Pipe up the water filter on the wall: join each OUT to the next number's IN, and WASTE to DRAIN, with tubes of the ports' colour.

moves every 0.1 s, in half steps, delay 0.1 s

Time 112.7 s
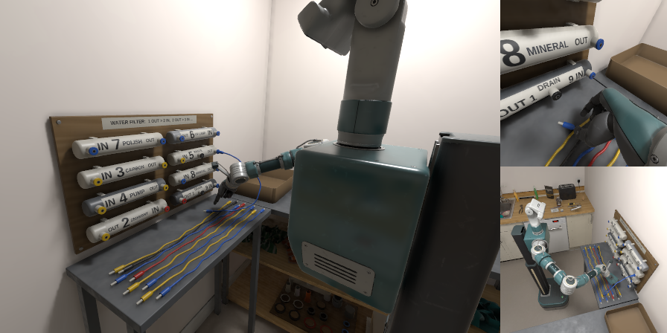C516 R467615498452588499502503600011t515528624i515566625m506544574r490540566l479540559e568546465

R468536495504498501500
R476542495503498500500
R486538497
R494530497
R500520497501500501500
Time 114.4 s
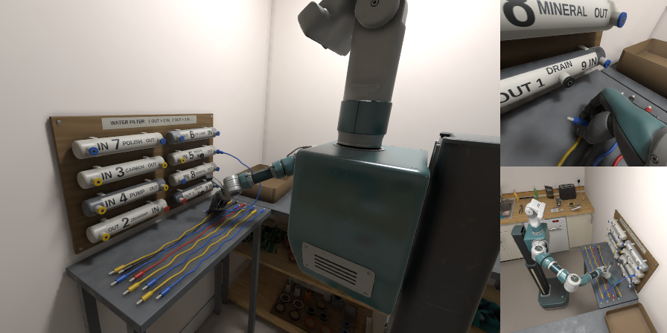C516 R461627498451587500500500600004t516533625i516559626m506544574r490540566l479540559e560553463

Rt500511496i502489496m500500497r500500497l500500498
Rt501516494i503484494
Rm500500497r500500497l501500497
Rm500500497r500500497
Rt500516495m500500497l501501498
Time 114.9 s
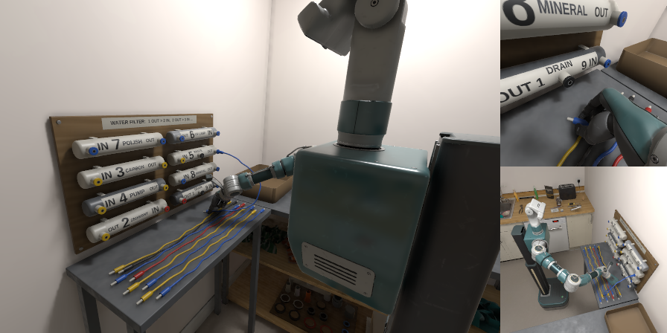C516 R461627498452587500500500600002t516534624i516557625m506544571r490540563l479540557e560553463

Rm500500497r500500497l500500498
hold
Rm500500497r500500497l500500498
hold
Rm500500497r500501498l500501498
hold
Rt501516495m500501497r499501499l500501498
hold
Rr499501499l500501499
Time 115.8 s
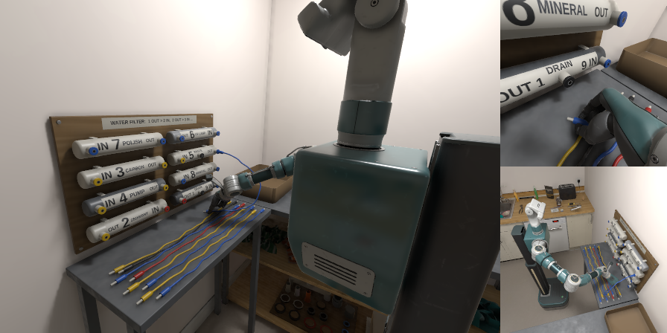C516 R461627498452587500500500600002t516534624i517557625m506545563r490541557l478541551e560553463

R500500497
R500496497
Rr500501499
Rt501514495i502487495
Rt501509497i501492497
Rt500507498i500494498r500501500
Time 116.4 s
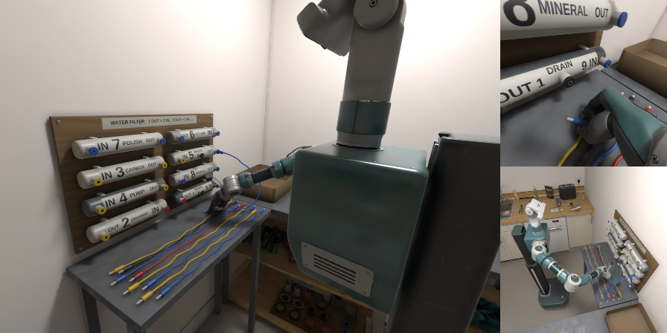C516 R461627498452588500500500600002t516534624i517557626m506545563r490543556l478542551e560553463

Rt501509497i501492497m500500501r500500501l500500501
Rt501511497i502489497
Ri502489496
Rm500500499r500501499l501500500
R501496496
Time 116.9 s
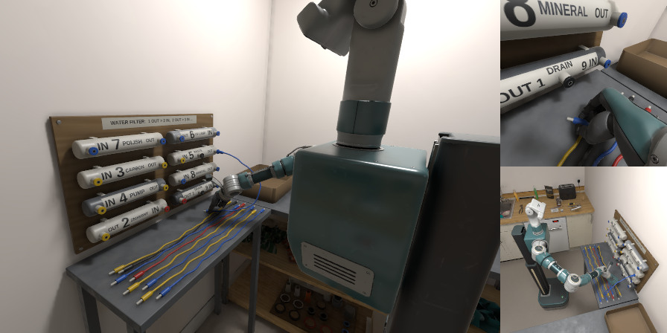C516 R461626498452588500500500600003t516534624i517557626m506545564r490543557l478542552e560553463

R504492496t501512496
R506488494
R509484495
R510478493
R511472492500502500500
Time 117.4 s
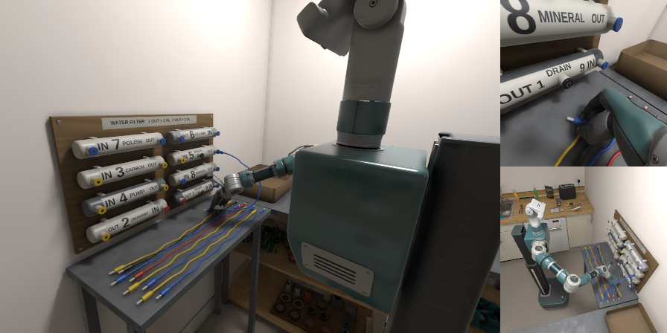C516 R462624497452588500501500600002t516534624i516558625m506545563r490543556l478542551e561552464

R513468490e513482504
R513464493503504500500e513480504
R513458496503506500500e511484503
R510454499503508500500e511480503
R508448503504508501500
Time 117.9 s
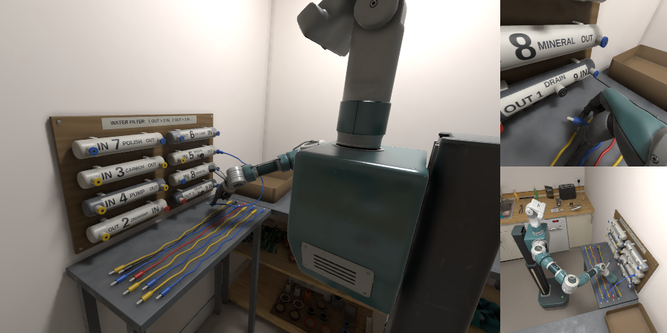C516 R465614496452587503504499600002t516534624i516558625m506545562r490543556l478542551e566547465

R508444506504508501500
R508440509504510501500
R507440510504510501500
R507440510504508499500
R505440511506510500500
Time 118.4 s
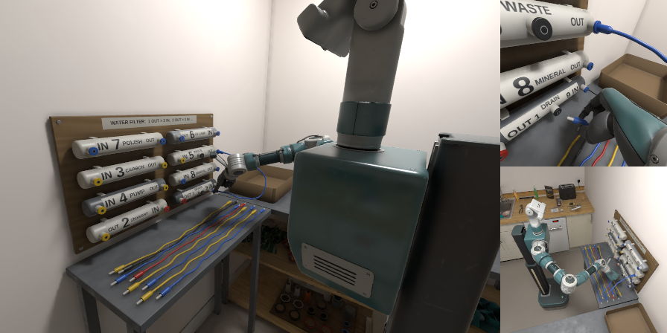C516 R468598499451587511514495599002t516534624i516558625m506545562r490543556l478542551e569541465

R505440511504510501500e501474501
R507440513504510501500
R507438513503510500500
R505440511503512500500
R505442514503512500500
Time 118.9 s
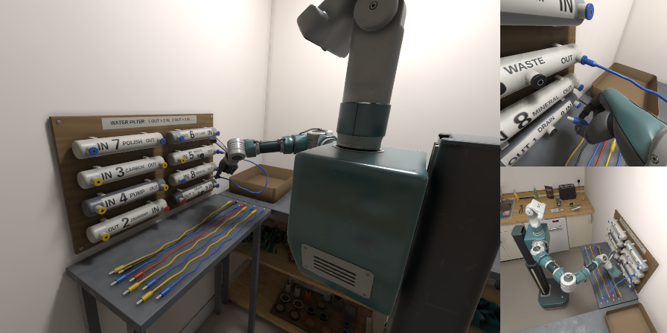C516 R469583503452586518522492597002t516534624i516558625m506545562r490543556l478542551e569536466

R505440514503514500500
R507440516501514499500
R510442516501516499500t502512497e487476498
R512442516499516499500e490476498
R514442517499514499500e492474497
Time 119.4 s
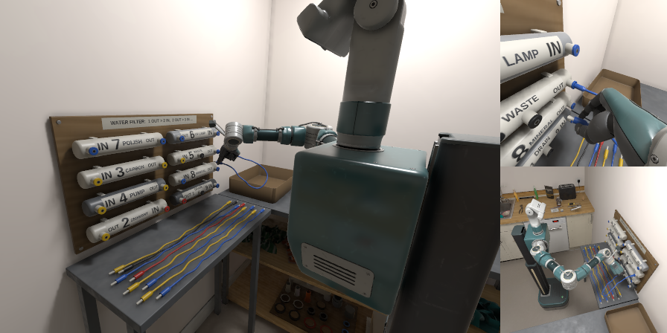C516 R471568508455586525535491593002t516534624i516557625m506545562r490543556l478542551e567531465

R517444517500512497500
R518444519500512497500
R518444519499512499500
R517448517500510500500
R517450517501510499500
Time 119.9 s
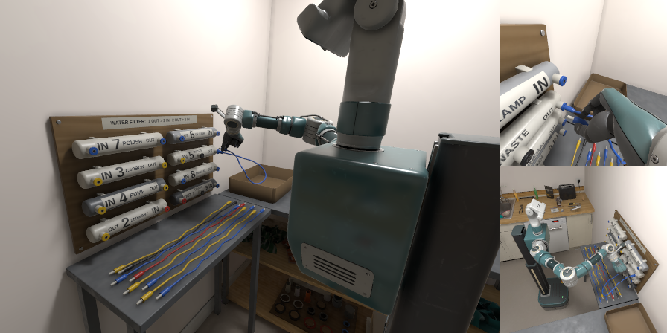C516 R476554514459587529546492589002t517534625i516558625m506545562r490543556l478542551e565525464

R515454516500510497500
R511456514500508497500
R505462514501508499500
R501468516501508499500
R491478514501506499500e477484494
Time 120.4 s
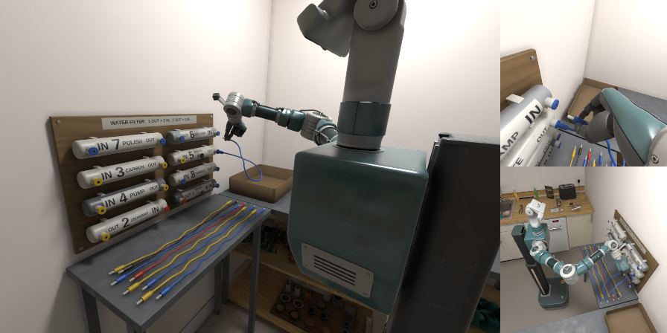C516 R479543519463587532552491585002t517534625i516558625m506545562r490543556l478542551e563521464

R484488512501504499500
R483494508
R486498505
R493498501
hold
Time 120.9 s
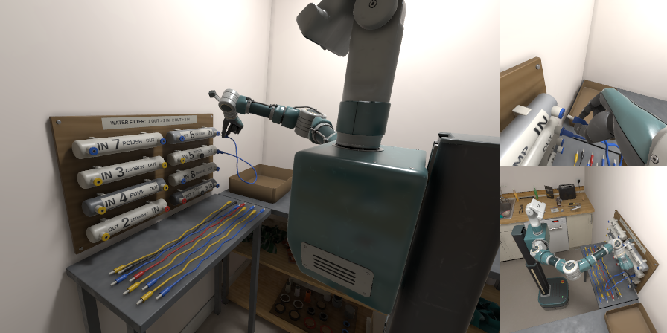C516 R475541523465587533554490583002t517534625i516558625m506545562r490543556l478542551e557518462

hold
hold
R500498497
R497498500
R493498501
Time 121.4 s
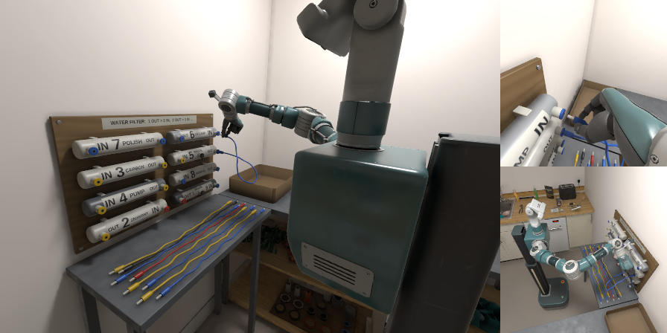C516 R475541523464587534554490583002t517534625i516558625m506545562r490543556l478542551e557518462

R493498501
R497498500t499512496
hold
hold
hold
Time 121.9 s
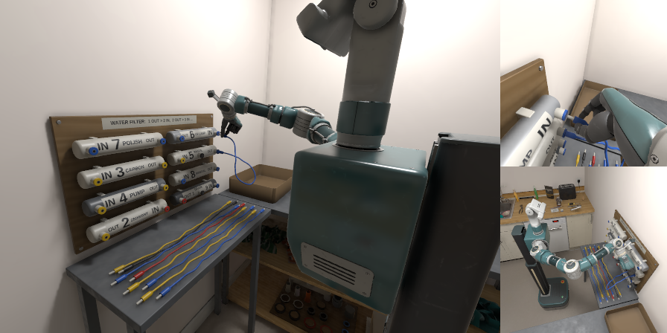C516 R474541524464587534554490583002t516534625i516558625m506545562r490543556l478542551e555518462

R500500497
hold
hold
hold
R500494494
R497490494
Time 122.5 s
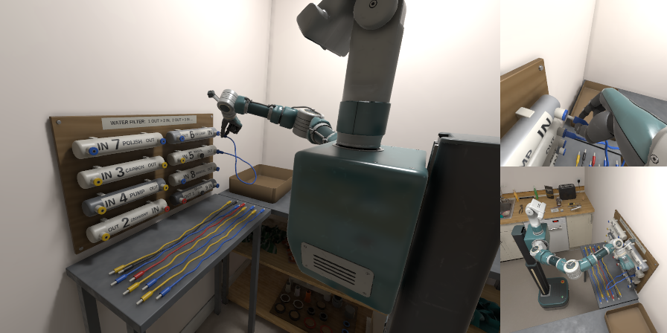C516 R474541524464587534554490583002t516534625i516558625m506545562r490543556l478542551e555519462

hold
R496496499
R497498500
R497498500
hold
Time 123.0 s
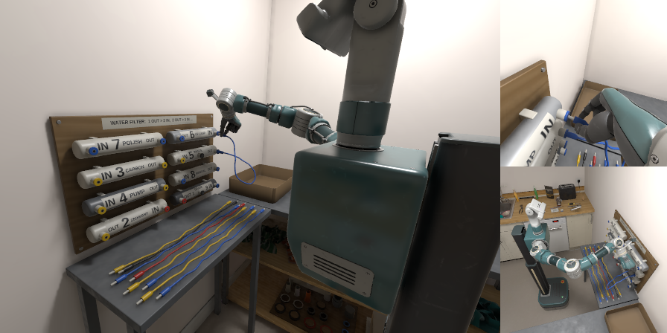C516 R473540524464587534554490583002t516534625i516558625m506545562r490543556l478542551e554518462

hold
hold
hold
R500496497
R500494497t501513496
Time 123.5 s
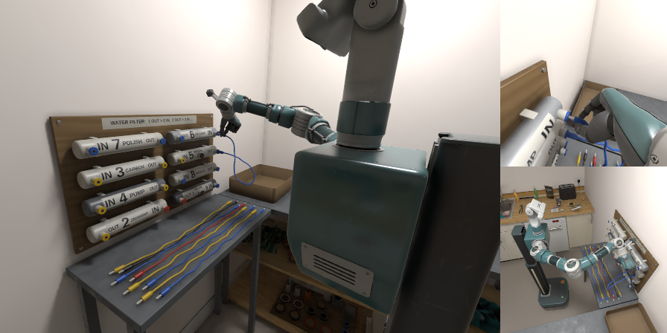C516 R473540525464587534554490583002t516534624i516558625m506545562r490543556l478542551e553518462

R499492496
R499492496
R497494497
R494496500
R493498501
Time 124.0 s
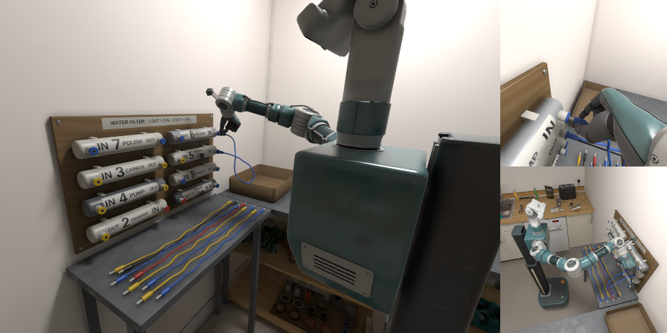C516 R472539525465587533555490583002t516534624i516558625m506545562r490543556l478542551e553518461

R489498503
R486498503t503515495i502486495
R486500503t503518493i502483493
R489500503t504520492i503481492
R489500503t505523491i504478491
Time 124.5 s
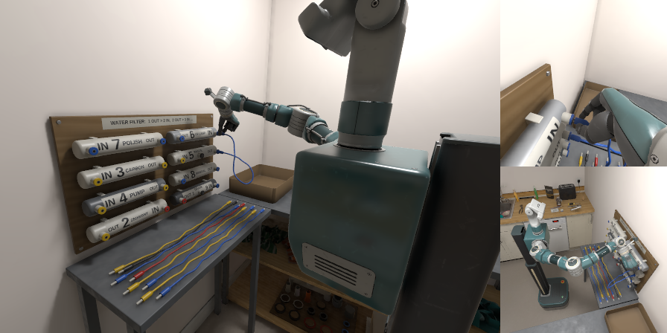C516 R471539526465587533555490583002t514535624i516558625m506545562r490543556l478542551e550518461

R489500503t507525489i505476489
Rt507526489i505475489
hold
Rt508526489
hold
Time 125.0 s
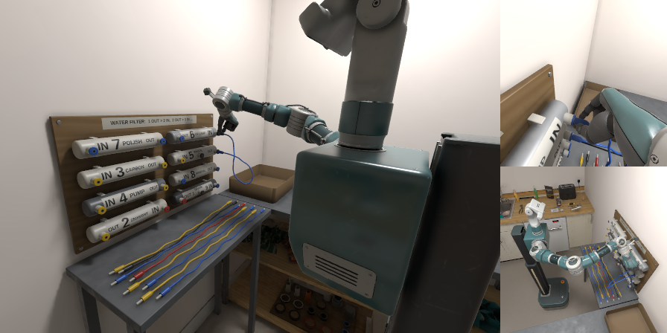C516 R470538527465587533555490583001t513535624i516557625m506545562r490543556l478542551e548518460

hold
hold
R497500497t504515495i502486495
R499500496t500501500i500499500
R500500494t500499500i500501500
R504498493t500498500i500501500
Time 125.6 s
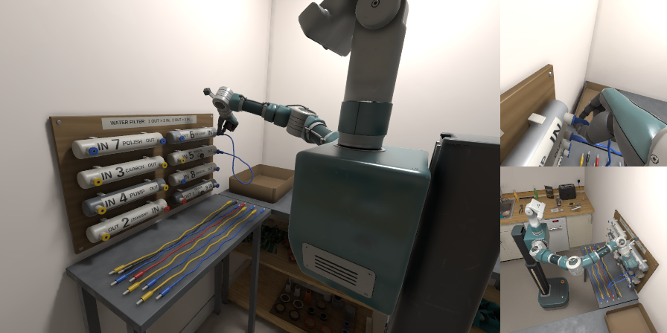C516 R470539527465587534555490583002t514535624i516558626m506545562r490543556l478542551e548518460

R512490489i500501499
R516480482500496500500t501497500i500501500
R515476469499490499500t500495500i499506499m500500502r500499502l500499501
R508478459499484499500t501496500i499505500m500499507r500498506l501498505
R487488446496476496500m500499505r500499504l500499503e517490500
